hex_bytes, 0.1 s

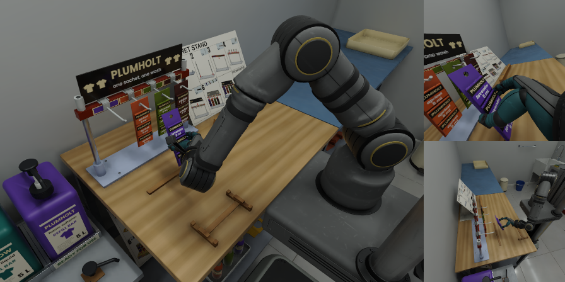R -73 478 584, -67 44 59, 66 -1 75, 54, tips 14 11 104, 18 78 107, 3 76 105. Base. Camera 628, 3 63 78, 100 -4 0

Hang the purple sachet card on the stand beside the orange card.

8227398057FA8EC80583F800800800800800800800800800800800800
